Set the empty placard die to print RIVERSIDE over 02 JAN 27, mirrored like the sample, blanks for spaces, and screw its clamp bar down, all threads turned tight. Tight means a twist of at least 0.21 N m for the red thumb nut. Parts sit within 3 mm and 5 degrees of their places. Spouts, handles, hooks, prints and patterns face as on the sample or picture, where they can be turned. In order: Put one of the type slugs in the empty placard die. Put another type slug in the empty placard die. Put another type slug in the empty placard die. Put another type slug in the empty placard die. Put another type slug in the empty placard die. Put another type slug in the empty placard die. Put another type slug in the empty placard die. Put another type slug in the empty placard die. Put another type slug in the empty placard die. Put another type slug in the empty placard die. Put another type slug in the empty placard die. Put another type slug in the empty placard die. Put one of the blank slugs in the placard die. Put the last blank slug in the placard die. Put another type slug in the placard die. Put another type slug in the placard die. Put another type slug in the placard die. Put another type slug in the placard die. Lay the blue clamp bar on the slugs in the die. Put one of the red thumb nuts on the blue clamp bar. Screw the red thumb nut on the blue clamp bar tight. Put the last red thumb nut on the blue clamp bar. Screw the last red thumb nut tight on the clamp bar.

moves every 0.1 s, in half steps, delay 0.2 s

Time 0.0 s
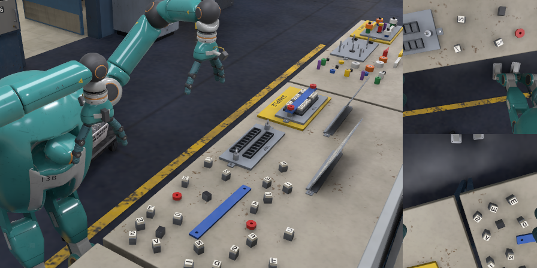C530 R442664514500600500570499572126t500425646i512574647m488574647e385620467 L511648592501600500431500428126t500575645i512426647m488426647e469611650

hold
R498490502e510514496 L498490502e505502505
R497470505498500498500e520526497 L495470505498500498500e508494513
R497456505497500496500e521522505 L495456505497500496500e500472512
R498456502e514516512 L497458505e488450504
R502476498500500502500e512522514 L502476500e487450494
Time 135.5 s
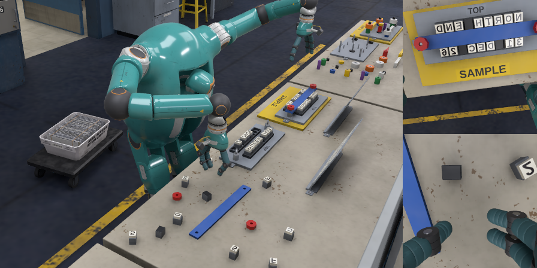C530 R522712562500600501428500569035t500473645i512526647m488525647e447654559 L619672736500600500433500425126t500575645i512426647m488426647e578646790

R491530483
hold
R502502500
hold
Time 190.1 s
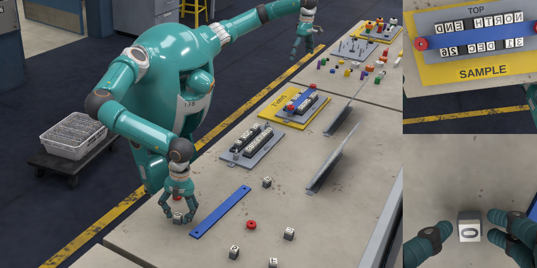C530 R496726521500600500597500477035t500474646i512525647m488525647e433656560 L619672736500600500433500425126t500575645i512426647m488426647e578646790

Rt500506500i500495500m500494500
R498500500500502500500
Rt500506500i500495500m500494500
Rt500506500i500495500m500494500
Rt500501500i500495500m500498500
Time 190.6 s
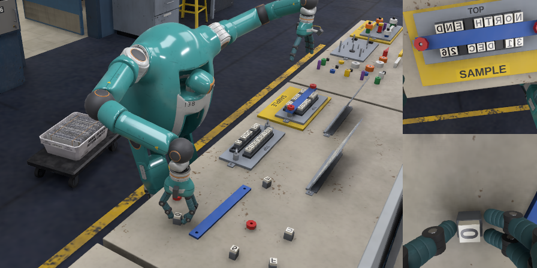C530 R496726521500600500597500477026t500479646i512522647m488521647e433656560 L619672736500600500433500425126t500575645i512426647m488426647e578646790

R500496500t500502499i500499500m500497499
R500480500t500506498i500497499m500495498
R502458502500498500500t500510496i500495498m500493497
R508434513500494500500t500512496i500493497m500492497
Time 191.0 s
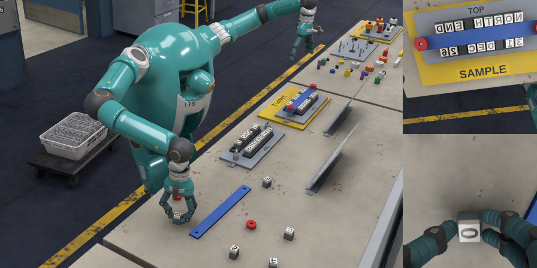C530 R496725521500600500597500477023t500479646i512520647m488519647e433656560 L619672736500600500433500425126t500575645i512426647m488426647e578646790

R517422532500490500500t500511496
R532436562500472500500
R544460588500452500500i500493498
R547482598502434500500e510490499
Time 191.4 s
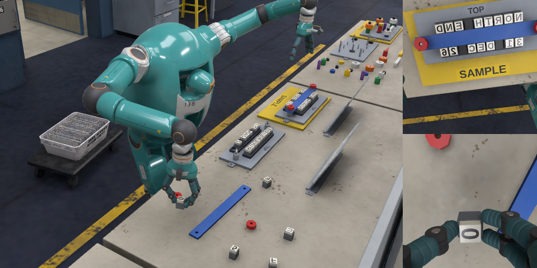C530 R499711526500600499599500483021t500481645i512519646m488519647e432651560 L619672736500600500433500425126t500575645i512426647m488426647e578646790

R545494594502422500500e518494497
R544500590502418500500
R543500586502418500500
R541500587502418500500
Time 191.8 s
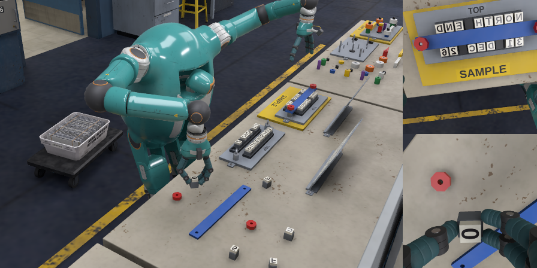C530 R508708547500600499594500534021t500481645i512519646m488519647e434648560 L619672736500600500433500425126t500575645i512426647m488426647e578646790

R542500589502416500500
R541500587502416500500
R543500586502418500500e555506500
R543500586502418500500
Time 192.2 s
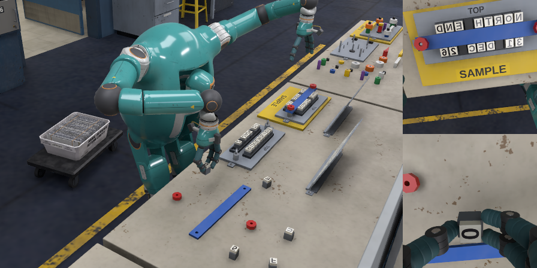C530 R517708566501600500556500583021t500481645i512519646m488519647e441650559 L619672736500600500433500425126t500575645i512426647m488426647e578646790

R544500588502418500500
R542500589502418500500
R541498587500416500500
R542500589500416500500
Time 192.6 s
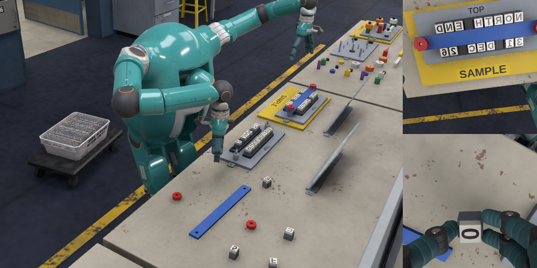C530 R527708585501600501497500600021t500481645i512519646m488519647e454652559 L619672736500600500433500425126t500575645i512426647m488426647e578645790

R544500590502418500500
R547502594502420500500e587504529
R547508596500426500500
R542524589500446500500
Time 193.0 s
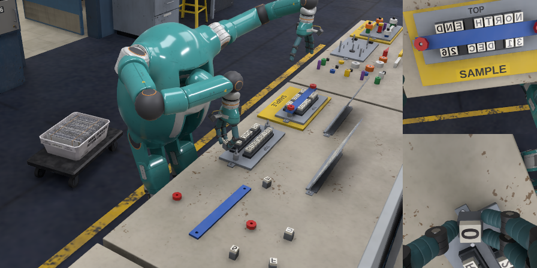C530 R536708604500600501439499579021t500481645i512519646m488519647e470655563 L619672736500600500433500425126t500575645i512426647m488426647e578645790

R535540574502466500500
R520548541502484500500
R506546513
R500530502
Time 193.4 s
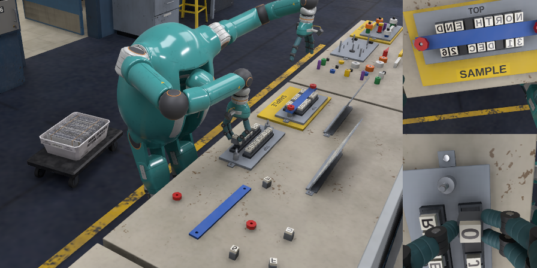C530 R544714622499600501415499552021t500481645i512519646m488519647e488658571 L619672736500600500433500425126t500575645i512426647m488426647e578646790

hold
hold
hold
R500500498500498500500
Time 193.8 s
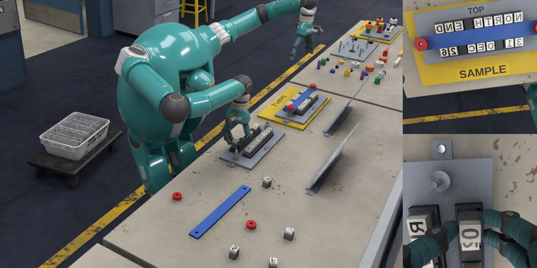C530 R545719623500600501414499552021t500481645i512519646m488519647e489662572 L619672736500600500433500425126t500575645i512426647m488426647e578646790

R500504498498494498500
R500506498498494498500
R500508500
R500508500
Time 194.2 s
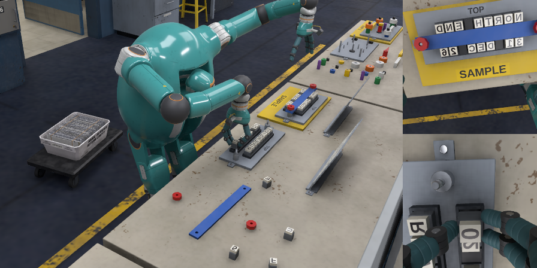C530 R545720622500600500413500550021t500481645i512519646m488519647e489662572 L619672736500600500433500425126t500575645i512426647m488426647e578646790

R500510500
R500510500
R500510500
R500508500
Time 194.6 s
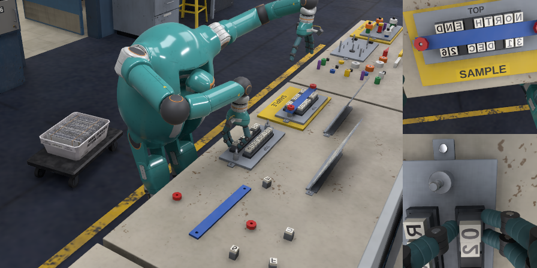C530 R545722622500600500413500549021t500481645i512519646m488519647e489663572 L619672736500600500433500425126t500575645i512426647m488426647e578646790

R500506500
R500504500
hold
hold
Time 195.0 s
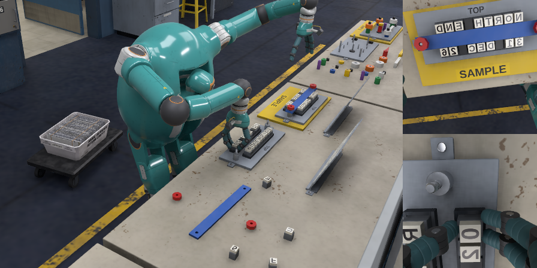C530 R545723622500600500413500549021t500481645i512519646m488519647e489664572 L619672736500600500433500425126t500575645i512426647m488426647e578646790

R500502500t500505499i500496499m500496499
Rt500500501i500499500m500500501
Rt500498500i500502500m500501500
Rt500498500i500503500m500503500
Rt500497499i500504500m500504499
Rt500496500i500504500m500504500
Ri500502500m500503500
Rt500498500
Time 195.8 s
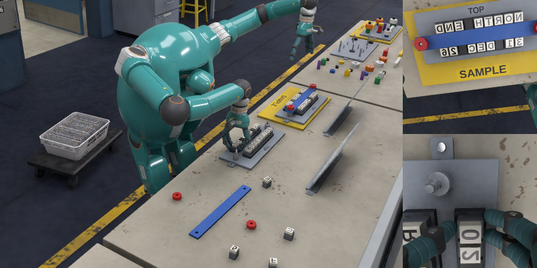C530 R545724622500600500413500549028t500477646i512523647m488523647e489665572 L619672736500600500433500425126t500575645i512426647m488426647e578646790

hold
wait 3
R500488500t500493500i500507500m500506500
R500466498
R498450484500504500500
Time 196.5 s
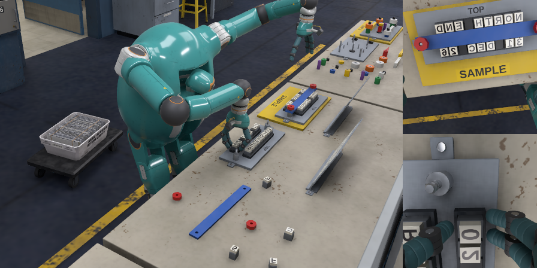C530 R545724622500600500413500549033t500474646i512525647m488525647e489664572 L619672736500600500433500425126t500575645i512426647m488426647e578646790

R492446461500510500500
R488456435500528500500
R485474415500556500500
R485490413500576500500e445486474
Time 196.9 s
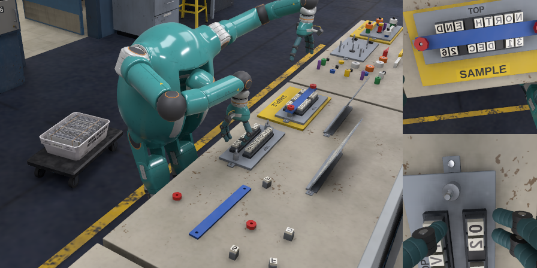C530 R544713617501600500416501554046t500468646i512531647m488530647e486659570 L619672736500600500433500425126t500575645i512426647m488426647e578646790

R484496421500584500500e452488479
R487498429500586500500e459492484
R488500433498586500500
R488500433498584500500
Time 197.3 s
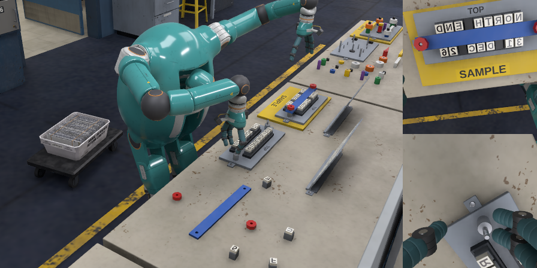C530 R540711599501600500458500591046t500468646i512531647m488531647e475656564 L619672736500600500433500425126t500575645i512426647m488426647e578646790

R488502433500584500500
R488500433500586500500
R488500433500586500500
R488502433498584500500
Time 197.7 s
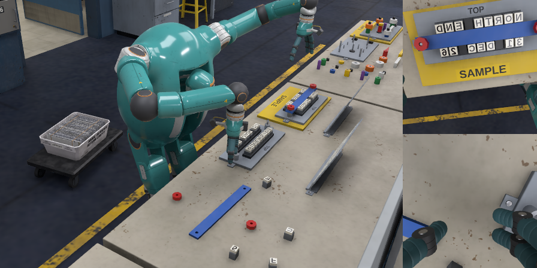C530 R538711584500600500521500598046t500468646i512531647m488531647e467656562 L619672736500600500433500425126t500575645i512426647m488426647e578646790

R488500433498584500500e477492495
R488500433498584500500e479490497
R488500433500586500500e481494497
R488502433500586500500
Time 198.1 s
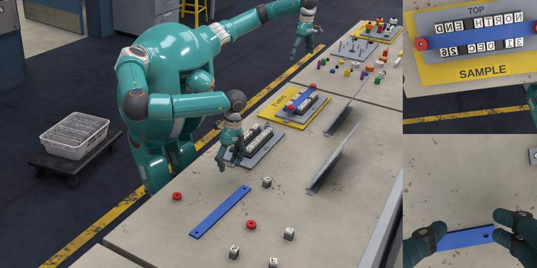C530 R535711570500600500575500566046t500468646i512531647m488531647e461655560 L619672736500600500433500425126t500575645i512426647m488426647e578646790

R488500433498584500500
R488498433498584500500
R488502433498584500500
R487512427498582500500
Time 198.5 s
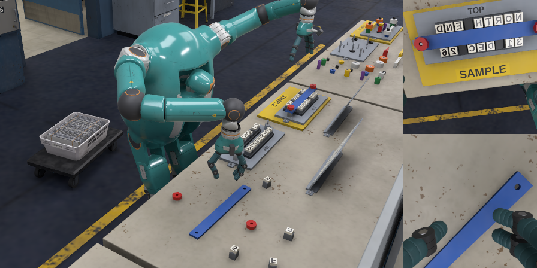C530 R533710555500600500600500508046t500468646i512531647m488531647e458654560 L619672736500600500433500425126t500575645i512426647m488426647e578646790

R486524419498576498500
R487534429500558498500e504510501
R491540457500532500500
R497534482498512500500
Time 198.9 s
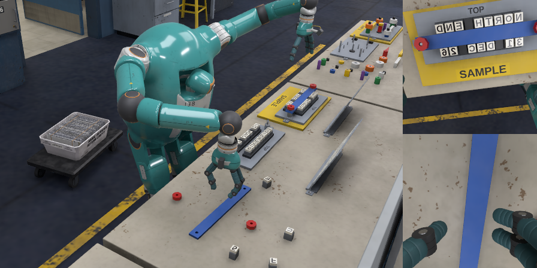C530 R530714538500600500587500451046t500468646i512531647m488531647e458656560 L619672736500600500433500425126t500575645i512426647m488426647e578646790

R497520494
hold
hold
hold
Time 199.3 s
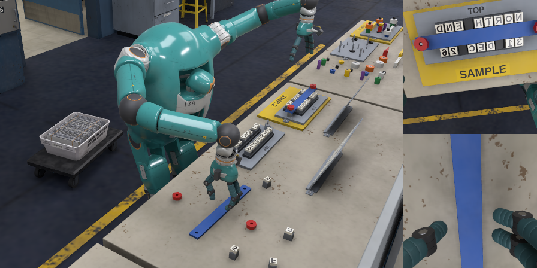C530 R529720534500600500582500443046t500468646i512531647m488531647e459658560 L619672736500600500433500425126t500575645i512426647m488426647e578645790

R502516502
R504532501500502500500
R502540502
R500536500
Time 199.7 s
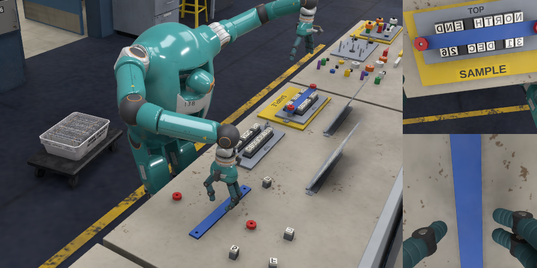C530 R529722535500600500582500443046t500468646i512531647m488531647e459659560 L619672736500600500433500425126t500575645i512426647m488426647e578645790

R500522500
R500508502
hold
hold
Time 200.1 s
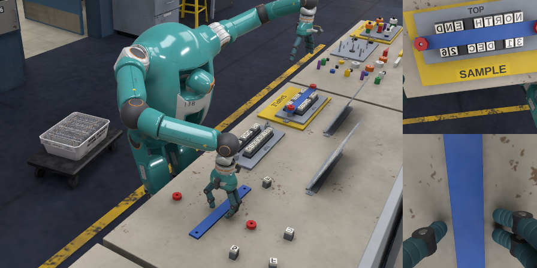C530 R529728535500600500582500442046t500468646i512531647m488531647e459662561 L619672736500600500433500425126t500575645i512426647m488426647e578645790

hold
R500502498
R500504498
R500506500
R500506500
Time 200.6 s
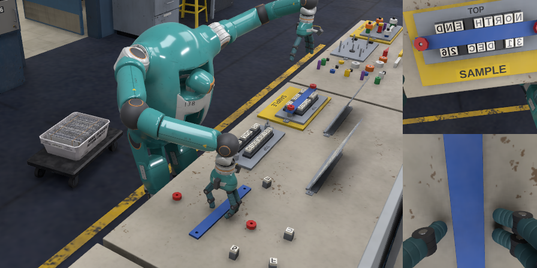C530 R529728535500600500582500442046t500468646i512531647m488531647e459663561 L619672736500600500433500425126t500575645i512426647m488426647e578645790

R500506500
R500500500
Rm500501500
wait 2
Rm500501500
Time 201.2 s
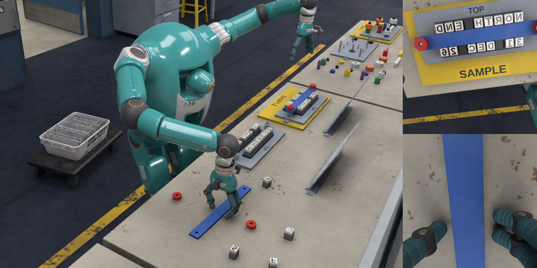C530 R529729535500600500582500442046t500468646i512531647m488530647e459663561 L619672736500600500433500425126t500575645i512426647m488426647e578645790

hold
Rt500505500i500495500m500495500
hold
Rt500506500i500495500m500495500
Rt500506500i500495500m500495500
Rt500506500i500495500m500495500
Rt500500499i500495500m500495500
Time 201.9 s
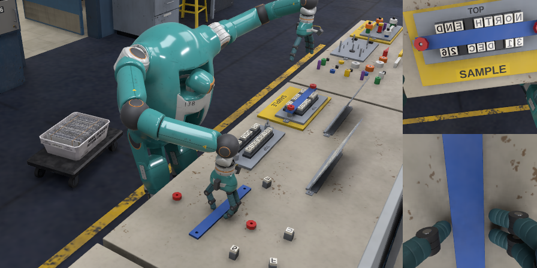C530 R529729535500600500582500442037t500473646i512527647m488526647e459663561 L619672736500600500433500425126t500575645i512426647m488426647e578645790

Ri500498500m500499500
Rt500510497i500494498m500494498
R498500500t500522493i500488496m500487496
Rt500529488i500481493m500480493
Rt500524490m500481493
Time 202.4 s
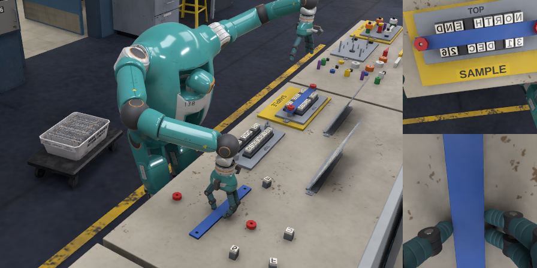C530 R529729535500600500582500442030t500475645i512522647m488522647e459663561 L619672736500600500433500425126t500575645i512426647m488426647e578645790

R500506500t500516493i500488496m500487496
Rt500517492i500487495m500487495
Rt500518491
Rt500519491i500486495m500486494
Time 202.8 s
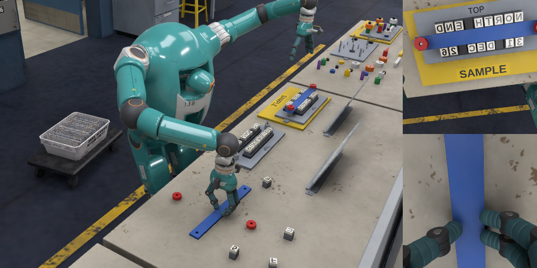C530 R529728535500600500582499442017t500484643i512518645m488517645e459663561 L619672736500600500433500425126t500575645i512426647m488426647e578645790

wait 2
R498490500
R498472500
R503446504
R504430514
R511430535
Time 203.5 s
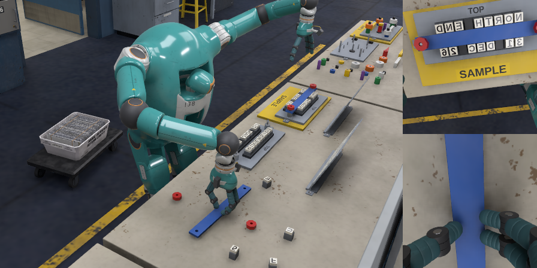C530 R529726535500600500582500442017t500484643i512518645m488518645e459662560 L619672736500600500433500425126t500575645i512426647m488426647e578646790

R519444556
R526462579502498500500
R531478596e512490502
R534492606500498500500e521494503
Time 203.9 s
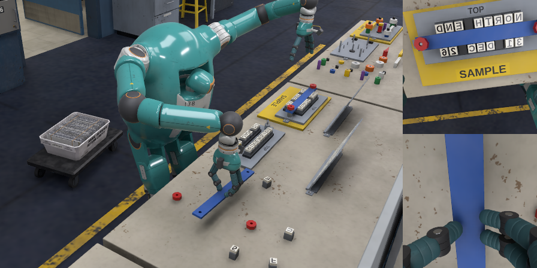C530 R531712542500600500582500442017t500484643i512518645m488518645e459656560 L619672736500600500433500425126t500575645i512426647m488426647e578645790

R534498608500496498500e529500506
R534500608
R534498606502498498500
R532500606502498500500
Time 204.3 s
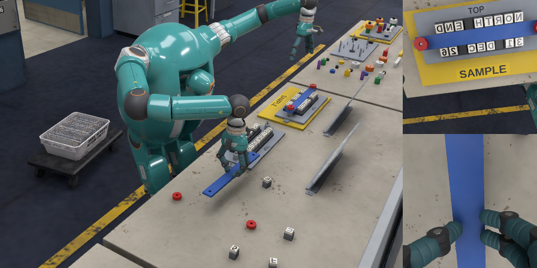C530 R538710564500600500583499444017t500484643i512518645m488518645e463655561 L619672736500600500433500425126t500575645i512426647m488426647e578646790

R533498608502498500500
R534498606502496500500
R534500606
R533500608502498498500e565500531
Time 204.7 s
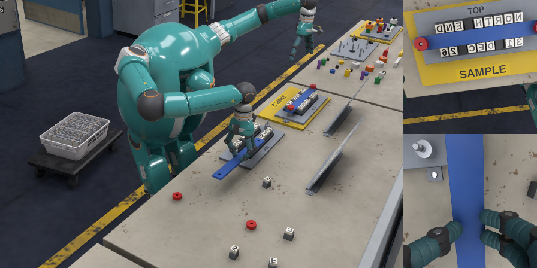C530 R545709587501600500584499445017t500484643i512518645m488518645e474656564 L619672736500600500433500425126t500575645i512426647m488426647e578645790

R532498606502498498500e566498537
R534498606e569500542
R534500604500498498500e568502548
R528504593e560504548
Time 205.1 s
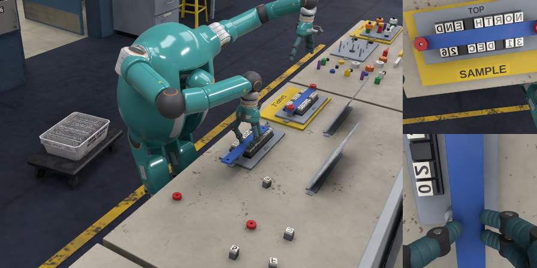C530 R552710611502600501585499447017t500484643i512518645m488518645e488657571 L619672736500600500433500425126t500575645i512426647m488426647e578646790

R524502577502498500500e549502543
R517506556
R512508537
R507506517500500498500
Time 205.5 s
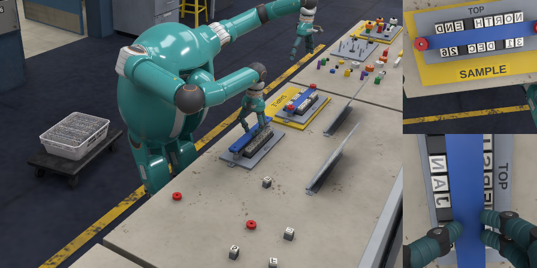C530 R559710631502600501585499448017t500484643i512518645m488518645e501658581 L619672736500600500433500425126t500575645i512426647m488426647e578645790

hold
hold
hold
R500500500
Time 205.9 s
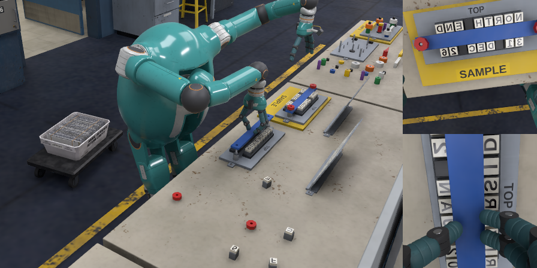C530 R560712636502600501586498448017t500484643i512518645m488518645e504658584 L619672736500600500433500425126t500575645i512426647m488426647e578645790

R500504500
R500508500
R500506500
R500504500
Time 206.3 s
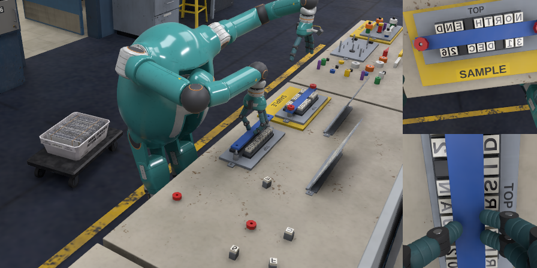C530 R560712636502600501586498448017t500484643i512518645m488518645e504659584 L619672736500600500433500425126t500575645i512426647m488426647e578645790

R500506500
R500508500
R500506500
R500504500
